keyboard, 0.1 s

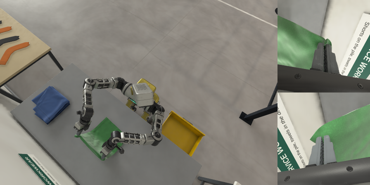R -372 1113 176, -43 72 -54, 45 69 57, 3. L -179 1112 20, -43 72 -54, -45 -69 -57, 3. Base. Camera 2217, 5 91 42, 100 -6 0

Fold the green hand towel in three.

R> a5 f8 s6 x3 L> a5 f8 s6 x3
